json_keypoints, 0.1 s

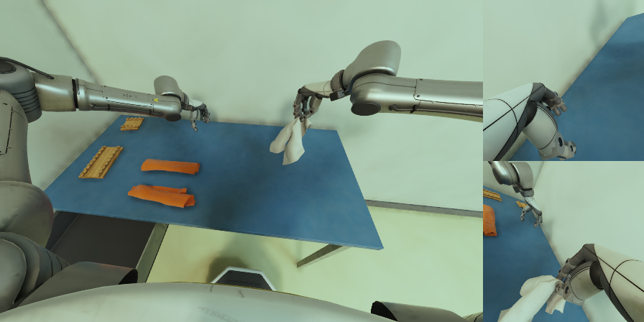R 630 -149 405, 7 5 -100, 78 62 9, 0, tips 18 45 133, 26 60 135, 7 61 135, -11 55 132. L 732 263 260, -2 1 -100, -93 37 2, 60, tips 12 -13 134, 25 -89 136, 6 -89 135, -12 -89 131. Base. Head 6 50. Camera 135 8 739, 63 7 -77, 11 -99 0
{"right": {"points": [621.6, -155.1, 524.1, 621.8, -154.9, 403.7, 637.4, -142.6, 405.4], "thumb": [17.7, 44.9, 132.9], "index": [25.6, 60.0, 135.2], "middle": [6.6, 61.3, 135.0], "ring": [-11.1, 55.3, 131.7]}, "left": {"points": [734.2, 262.5, 380.4, 694.9, 278.0, 261.3, 768.9, 248.7, 259.6], "thumb": [12.4, -13.1, 133.8], "index": [24.8, -88.7, 135.6], "middle": [6.3, -88.9, 135.1], "ring": [-11.8, -89.3, 131.3]}, "base": [0.0, 0.0, 0.000], "head": [0.106, 0.874]}

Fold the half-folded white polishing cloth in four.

{"right": {"points": [622.0, -155.6, 524.0, 621.9, -155.6, 403.6, 638.0, -142.9, 405.3], "thumb": [18.7, 58.0, 127.9], "index": [23.8, 51.2, 132.0], "middle": [6.3, 57.3, 133.3], "ring": [-11.1, 55.6, 131.7]}, "left": {"points": [734.3, 262.0, 380.8, 695.1, 277.5, 261.5, 769.4, 248.1, 260.1], "thumb": [11.9, -12.9, 133.7], "index": [24.7, -88.5, 135.6], "middle": [6.3, -89.1, 135.2], "ring": [-11.7, -89.5, 131.4]}, "base": [28.3, -2.5, 0.002], "head": [0.107, 0.874]}
